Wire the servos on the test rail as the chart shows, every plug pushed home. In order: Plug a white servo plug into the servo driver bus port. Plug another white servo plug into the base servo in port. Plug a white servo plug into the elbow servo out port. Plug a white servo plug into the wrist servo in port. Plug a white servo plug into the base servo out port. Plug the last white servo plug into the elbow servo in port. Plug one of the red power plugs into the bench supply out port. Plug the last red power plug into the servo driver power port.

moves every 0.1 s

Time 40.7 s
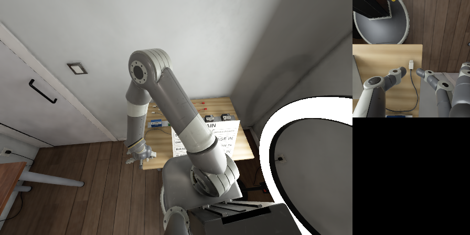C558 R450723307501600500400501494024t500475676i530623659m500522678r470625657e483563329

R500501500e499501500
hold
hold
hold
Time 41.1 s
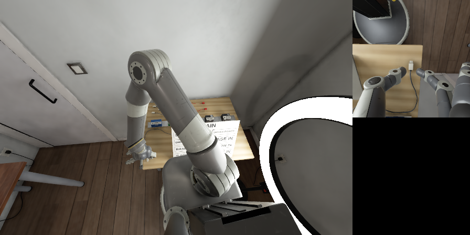C558 R450723307500600500400500494024t500475676i530623659m500522678r470625657e482563329

R499504502
R499509504500501500500
R499512504
R499513502
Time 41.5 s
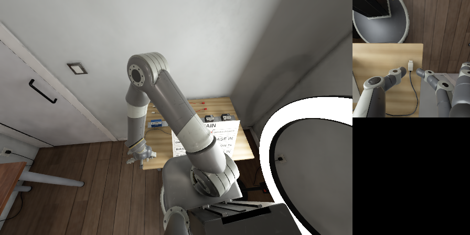C558 R450728309501600500400500495024t500475676i530623659m500522678r470625657e481566330

R500513500
R500510500
R500505500
hold
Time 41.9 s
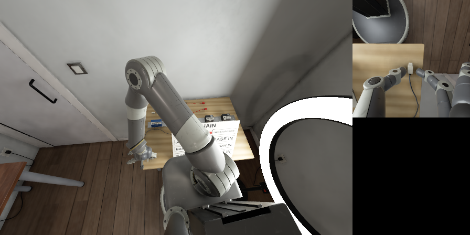C558 R450731309500600500400500495024t500475676i530623659m500522678r470625657e478570330

Rt500505500i500502498m500495500
hold
hold
Rt500505500m500495500
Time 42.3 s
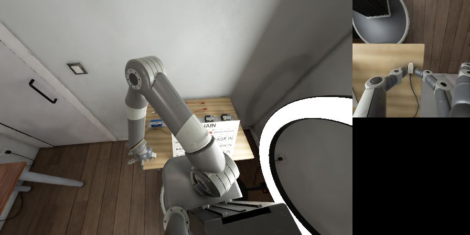C558 R450731309501600500400501495016t500479676i530622659m500518678r470625657e478570330

Rt500505500m500495500
R499501500500500501500t500505500m500495500
Rt500501500m500499500
R499502500t500505498i500501499m500493497r500498502
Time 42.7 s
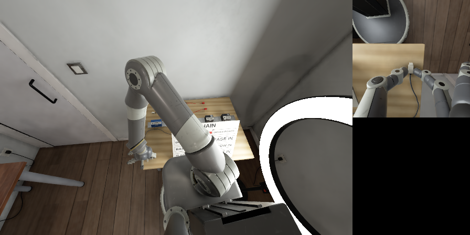C558 R450731309500600500400500495012t500480676i530622660m500515679r470625657e478569330

Rt500510496i500498502m500485493r500494505
Rt500514494i500494505m500480491r500493506
Ri500492506m500482492r500492506
Ri500492506r500492506
